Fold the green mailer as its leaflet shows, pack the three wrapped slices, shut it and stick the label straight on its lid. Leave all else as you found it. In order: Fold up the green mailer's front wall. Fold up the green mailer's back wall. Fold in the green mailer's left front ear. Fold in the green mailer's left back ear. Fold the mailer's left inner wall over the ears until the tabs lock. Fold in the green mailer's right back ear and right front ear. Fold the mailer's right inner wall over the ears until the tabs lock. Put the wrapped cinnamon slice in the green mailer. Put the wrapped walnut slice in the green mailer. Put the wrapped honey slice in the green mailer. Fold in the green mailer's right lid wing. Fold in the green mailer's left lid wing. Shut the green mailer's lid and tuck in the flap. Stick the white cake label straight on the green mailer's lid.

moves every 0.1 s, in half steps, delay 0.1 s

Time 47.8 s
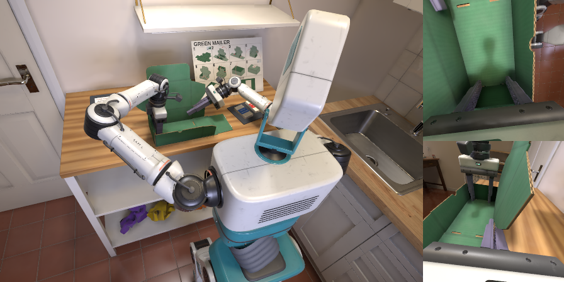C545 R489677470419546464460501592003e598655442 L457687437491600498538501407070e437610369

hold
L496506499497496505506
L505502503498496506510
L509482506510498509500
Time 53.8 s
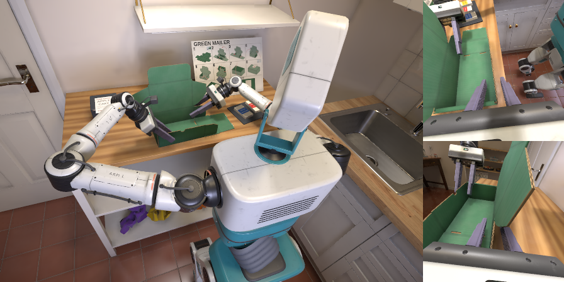C545 R491678471419546463459501591040e598655443 L476676426556579525539501408040e423624335

L500502500500500500460
hold
hold
L500500500
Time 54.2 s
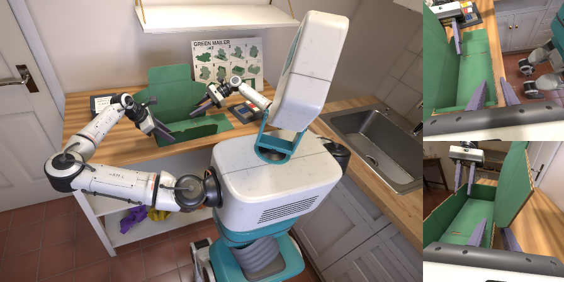C545 R491678470419546463459501591040e598655443 L476676426557578525539501408028e423624335

hold
hold
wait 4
L501500496
hold
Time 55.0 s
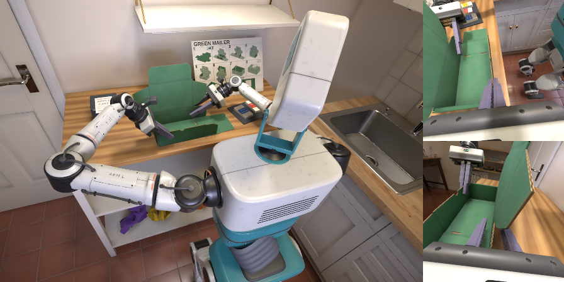C545 R491678471419546463459501591040e598655443 L476676426557578525539501408003e423624335

hold
hold
R546496506508502484533 L502502501
R590492511516500469540
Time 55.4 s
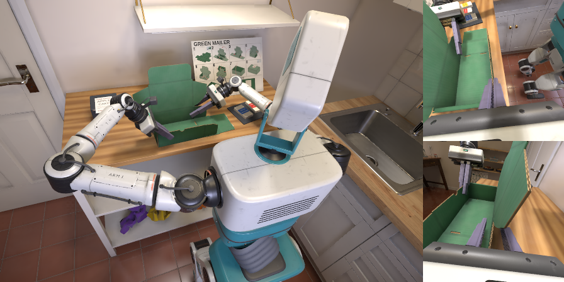C545 R491678470419546463459501591040e598655443 L476676425557578525539501408003e423624335

R589494507520488472540
R565502498520474480540
R549506494520466487540
R545506493521462489540
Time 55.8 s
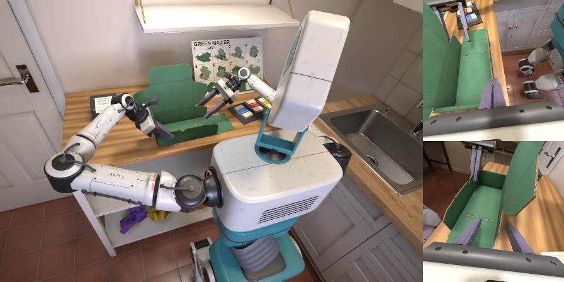C545 R508677472433565465451496587080e607649446 L476676426557578525539501408003e423624335

R542506490521462491540
R539506483517466492540e499474504
R533504459510476494540e526496503
R525500434505488497525e549520500
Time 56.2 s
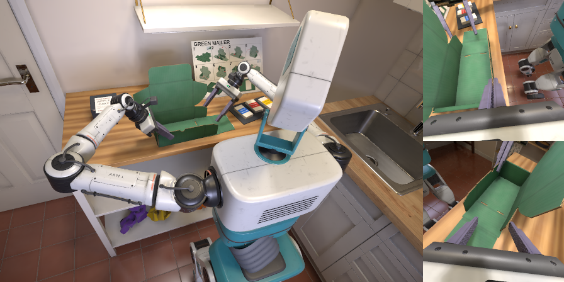C545 R517678469448575459429488569101e606643446 L476676426557578525539501408003e423624335

R519500426e556524498
R511500435498504499500
R495500455498520499500
R481500477498534501500
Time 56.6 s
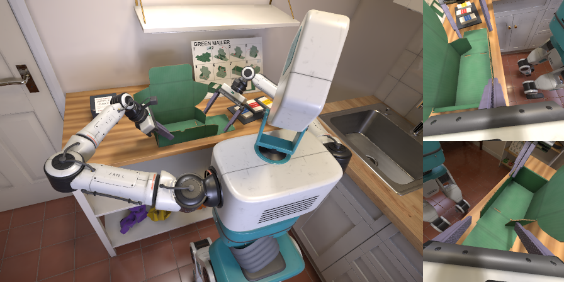C545 R522678455450577460427488567126e618648446 L476676425557578525539501408003e423624335

R475500485498540501500
R475500492499538502460 L500500500
R480500505503526503460
R486500521507514504460
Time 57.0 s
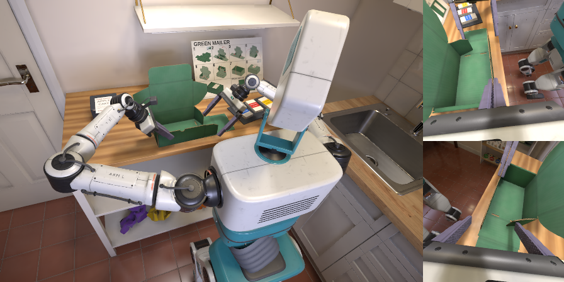C545 R517678451440576475449487585126e625650445 L476676425557579525539501408003e423624335

R487500528509510504500
R487500528511510505460
R487500528511508505466
R485500525511508505500
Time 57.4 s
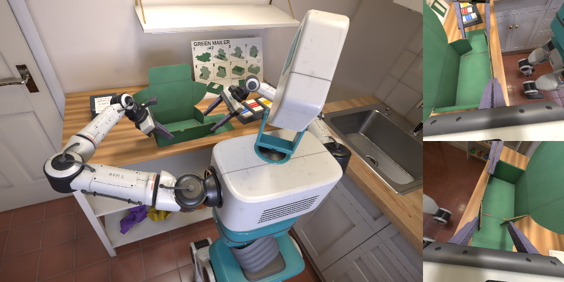C545 R514678456436576486458480588086e626650445 L476676426556579525540501408003e423624335

R471502509507506504500
R455500488e472494505
R448500478502500501516
R448500478500500500500
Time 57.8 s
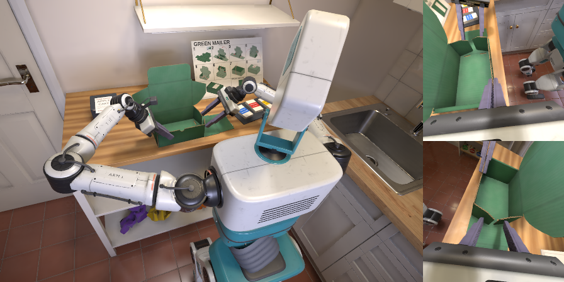C545 R508678458434574493462475589058e623650445 L476676426556579526540501409003e423624334

R448500478494500498500
R450498477488500497533
R463500482488500497500
R478500488490498497516
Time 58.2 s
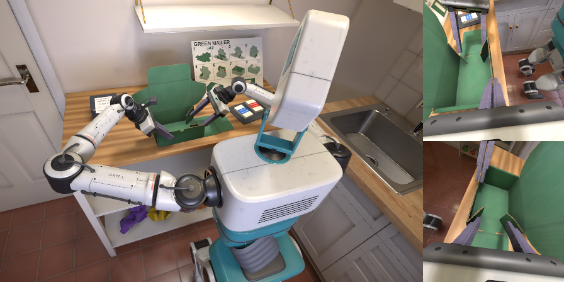C545 R497678454435575490462479590085e612649446 L476676425557579525540501408003e423624334

R489498493494500498500
hold
hold
hold
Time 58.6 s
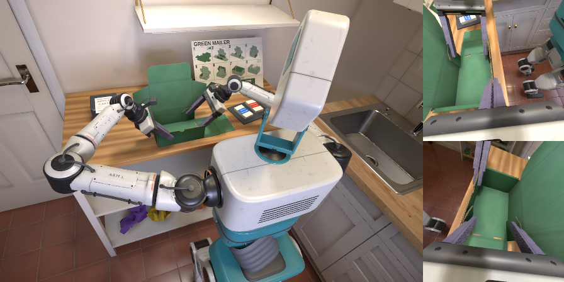C545 R495678453436576487461483591099e608648446 L476676425557579525539501408003e423624334

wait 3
R497500495500500500490
R507500498503500503490
R520500503507500504490
R547500516507498504500
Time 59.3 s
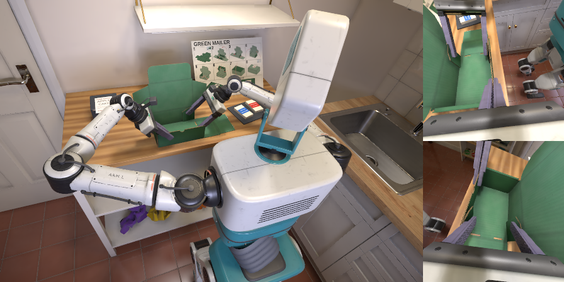C545 R495678453436576488461482590099e609649446 L476676425557579525538501408003e423624335

R577500530502498501500
R597496540489500487500
R606492546477502476500e534468503
R610492547477502477500e532468502
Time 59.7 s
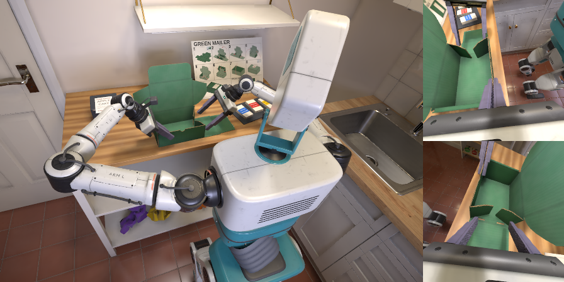C545 R510678459438577487461483590090e620649446 L476676425557579525539501408003e423624335

R614500546484500483500e542484496
R614506546490500491491e554494491
R606512546e559500486 L500500500
R584528536 L498498499502500494500
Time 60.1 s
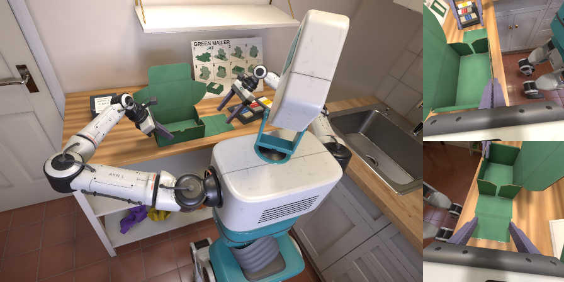C545 R535678470447582478461500592089e630645445 L476676425557579525539501408003e423624335

R558540523 L496496499503500490500
R528528511 L494496498503500488500
L494496498504500491500
L496498499503498495500
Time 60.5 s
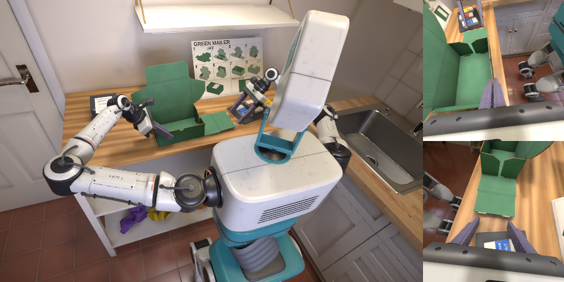C545 R549684476447582477461500592081e638647442 L475676425561575526539500408003e423625333

hold
R500500500
hold
R498502499
R487508495
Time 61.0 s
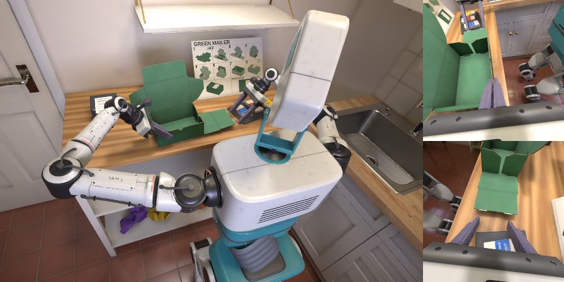C545 R549684476448582477461500592081e638647442 L475675425562573528540501408003e423626332

R474516489
R467512485
R467500485
R472478489 L502504501497500503500
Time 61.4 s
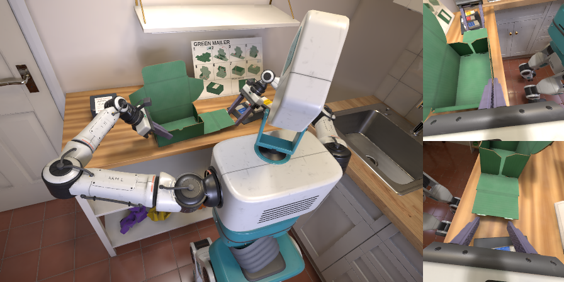C545 R544686474448582477460500592081e636648443 L475675425562573528540501408003e423626332

R478456490 L504508501496500507500
R474438489 L508508502496502507500
R466428487500500500500 L510510503496502507500
R462430488503500497500e464454513 L511508505
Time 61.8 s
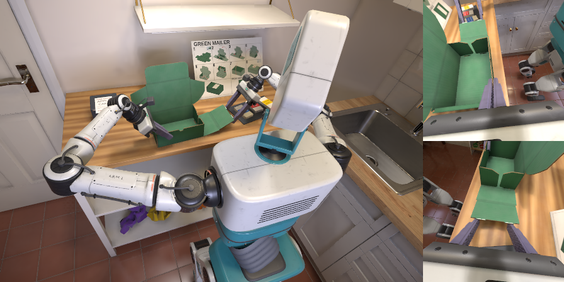C545 R538678471448582477460500592081e632645445 L475676425558577526540501408003e423625334

R460436488504500493500 L513506507
R462446488505500489500 L520506511
R463456492506500485500 L527506517e504488524
R466464495507500481500 L533506523
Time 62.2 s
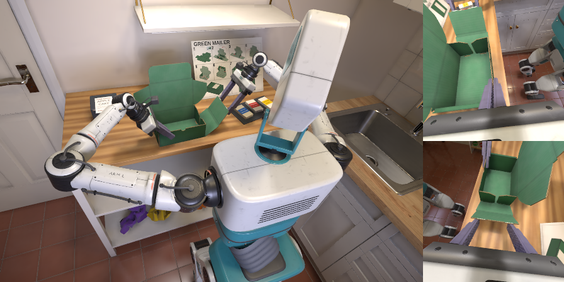C545 R530663468452585479460500592080e622635447 L477676427557579525540501408003e424624337

R468470496509502480500 L539506527
R468480498510502476500 L541506527
R469492500512500470500 L542506528
R471506501514500471500 L540506529
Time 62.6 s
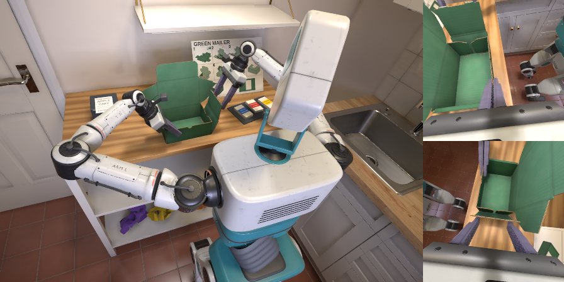C545 R523657467467593486461500592080e607624447 L485676432556579524540500408003e425621344

R475516500513500472500 L539506527501502498500
R477524500510500476500 L535506524
R472532497509500480500 L532506521
R469542494506500485500 L525506517
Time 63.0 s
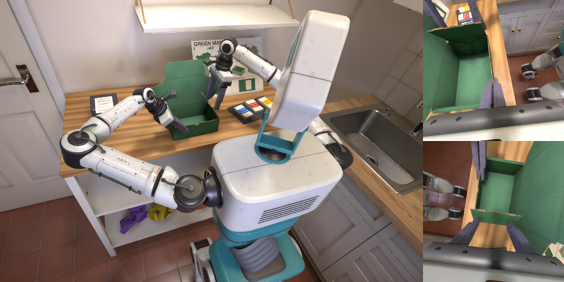C545 R517659467488599495461500592081e590618442 L492676438556579524540500408003e427619351

R465548491504500491500 L518506511
R470552490504500493500 L513506505
R477556492504500493500
R494560498504500491500e485518496
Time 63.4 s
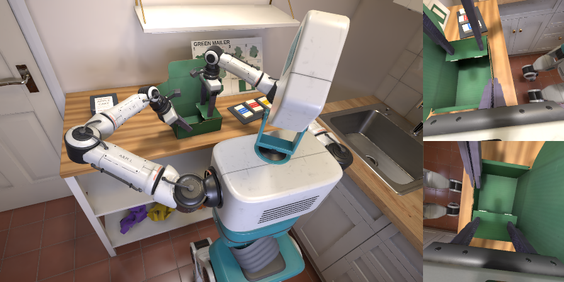C545 R511669465498600499461500592080e579620438 L495676440556579524540500408003e428618355

R513560507505500487500
R526558513506500485500
R531554514504500485500
R535532515503500490500
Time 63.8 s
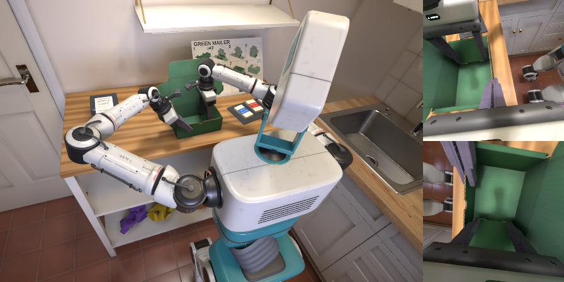C545 R512682466507600504461499592081e577625437 L495676440556579524539500408003e428619355

R533512515
R535502515
R541504519 L496506501
R545506524
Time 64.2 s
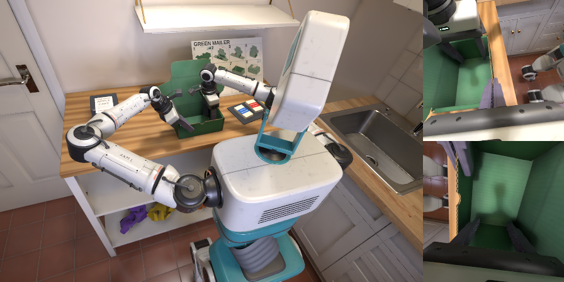C545 R517685468510599504461500592080e581627440 L497676440557579523537500407003e428619356

R545508524
R535514517
R520514511
R505510505
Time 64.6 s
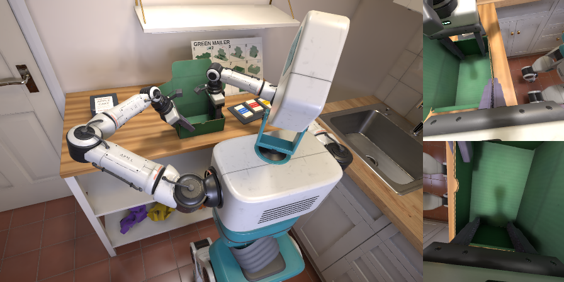C545 R523686470509600504462500593080e587628442 L498676440558578523537500407003e428619356

R493502502505496495497
R491478504516496500500
R494454507527496507500e533466509
R498444508532494512500
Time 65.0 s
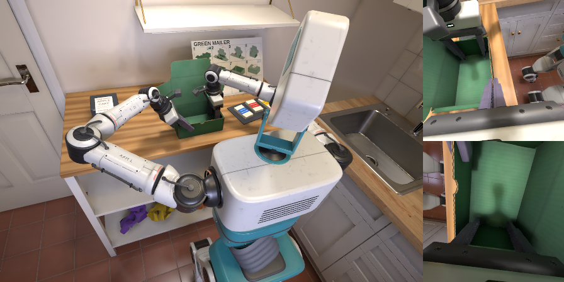C545 R521685470509599509462496592078e586627442 L496676440558578524538500408003e428619355

R500448508534496513500
R500458508534496513500
R499468510532496512500
R499470510532498512500
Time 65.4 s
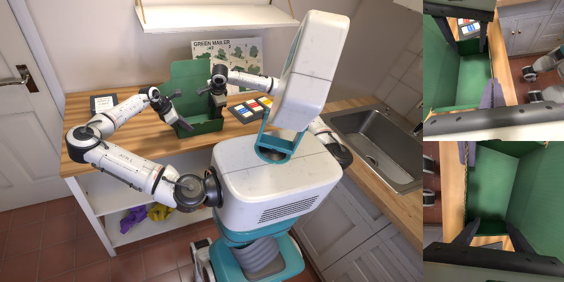C545 R520675471498594533461469587078e596621444 L496676440558578524538500408003e428619355

R501472511530502510500
R510482511519516505500
R516494510506528502500
R514500508501522498500
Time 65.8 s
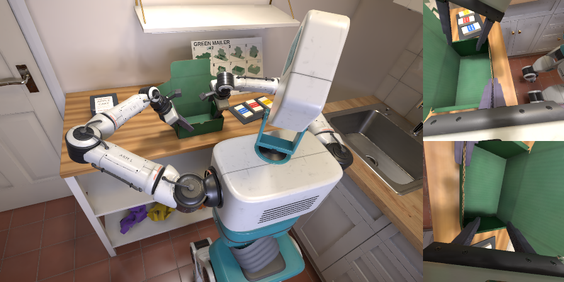C545 R520670473492586551469449580078e600619445 L496676440557578524538501407003e428619355

hold
hold
R507512506
R507524506
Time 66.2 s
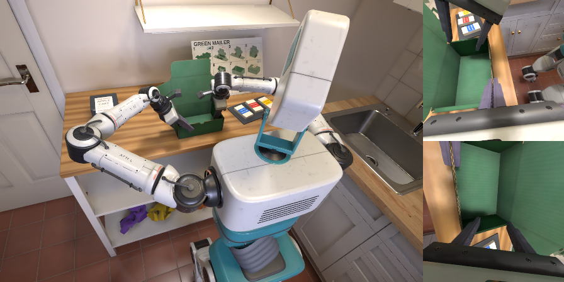C545 R521670473497586551477449583078e598619444 L496676440558578524538500407003e428619355

R509534506
R509532504
R509540504
R509548504e499512502
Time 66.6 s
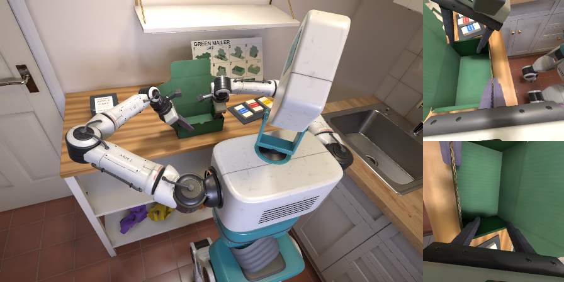C545 R521673473496584553477447582079e598621445 L496676440558578524538501407003e428619355

R509546504
hold
hold
hold
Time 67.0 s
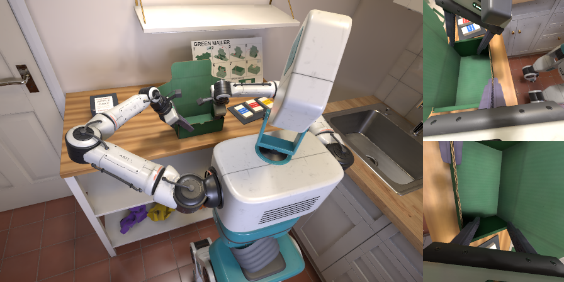C545 R521674473496582557477444579080e598621445 L496676440557578525538501407003e428619355

hold
R504504501
R499466498
R503438488
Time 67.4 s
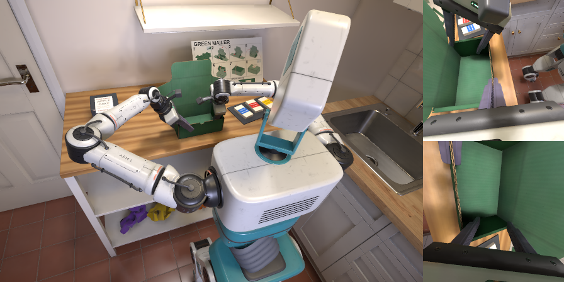C545 R521673473497584555476446581078e598620445 L496676440558578524538501407003e428619355

R508426477
R516436471
R525446474496504499500e517458492
R547476502488528507500e533460494
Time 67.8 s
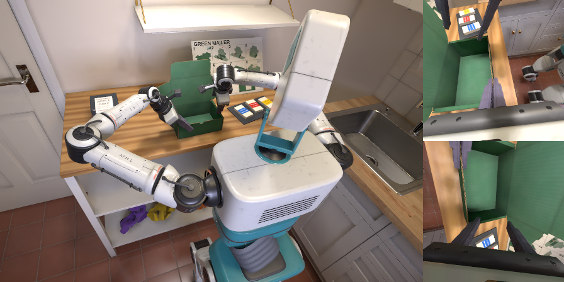C545 R524659468498586552476449583078e598614443 L496676440557579524539500408003e428619355

R566504532478552513500e541480500
R575518546471562515500e544506507
R574518548471564517500e541518511
R573518546471564517500 L500502500
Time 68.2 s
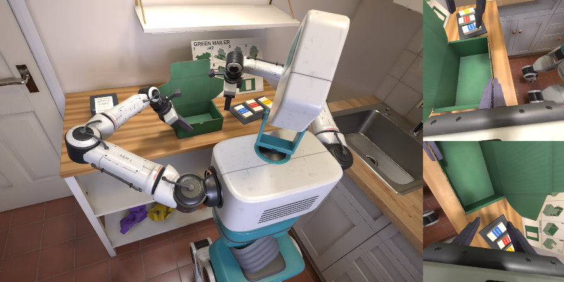C545 R538659475506593535515464592078e606609443 L496676440557579524539500408003e428619355

R571520545473562516500 L500500500
R565526544476558514500
R560534538476554512500
R555544535478550513500
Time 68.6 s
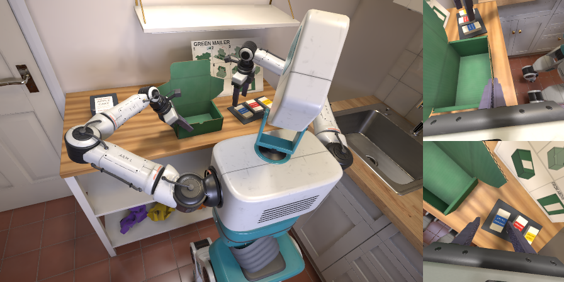C545 R553664485505599512559487579078e614615445 L496676440557579524539500408003e428619355

R547546533482544512500
R528530520490526506500
R509510506498508501500
L498500499
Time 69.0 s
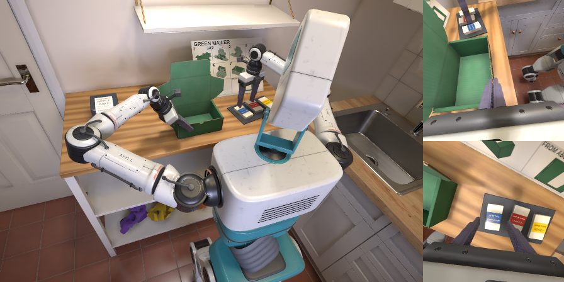C545 R561671490500600499579500562078e620621446 L496676440557579524539500408003e428619355

hold
hold
hold
R520500520500506500500
R541500540500510500500
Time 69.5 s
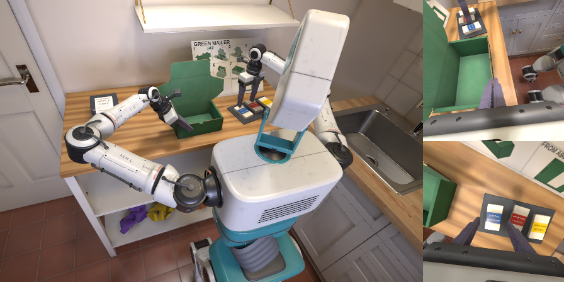C545 R561671490500600500579500562078e620621446 L496676440557579524539500408003e428619355

R550502546500512500500e506494500
R549502544500512500500e504492499
R547498543500512500500
R545498543500512500500
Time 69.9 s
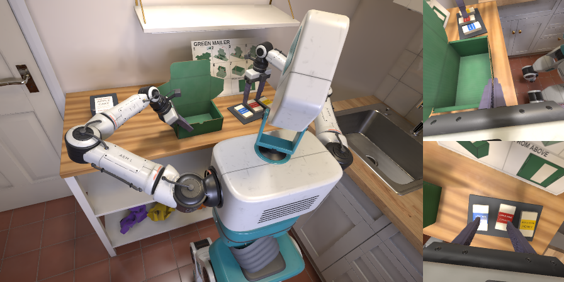C545 R571671499500600499584500555078e621620446 L496676440557579524539500408003e428619355

R526500525
R508500508502502499500
hold
R500500500
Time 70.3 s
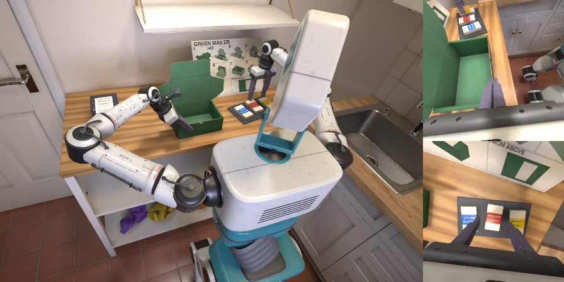C545 R577671505500600499587500550078e620620446 L496676440557579524539500408003e428619355

R500506500
R500534500
R499562502500502500500
R501566502
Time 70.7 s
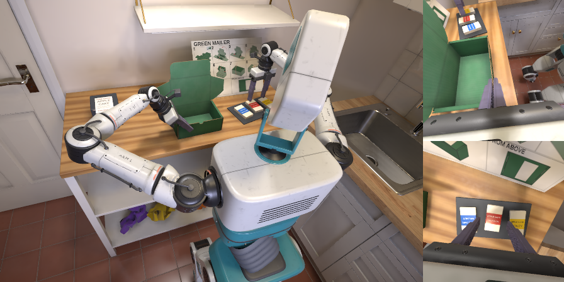C545 R577674505500600500587500550078e621622446 L496676440557579524539500408003e428619355

R500554500
R501530498
R500510500
hold
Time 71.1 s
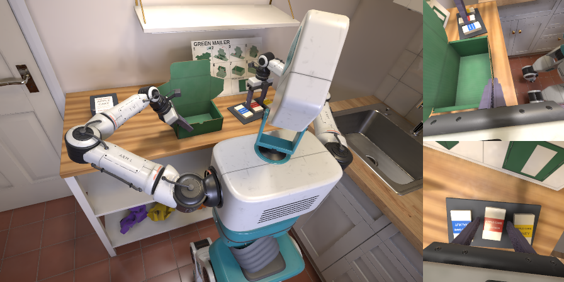C545 R577686505500600500587500549078e623628447 L496676440557579524539500408003e428619355

R500500500500500500497
hold
hold
R500500500500500500497
